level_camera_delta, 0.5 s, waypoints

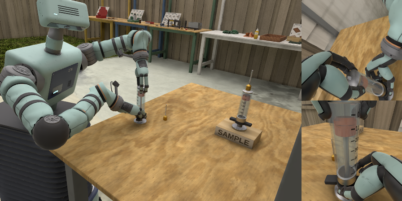R -22 450 875, 36 72 60, 86 0 -51, 19, tips 15 18 104, 14 61 105, 5 38 52. L -22 328 878, 0 100 2, -36 -1 93, 29, tips 13 -19 104, 20 -60 105, 5 -60 105. Base. Camera 480, 2 39 92, 100 -5 0

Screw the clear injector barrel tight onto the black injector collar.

R500502500500500500485t502532488i504467487m500500500 L501500499499632502485t500489498i499507499m500506499 B500500500
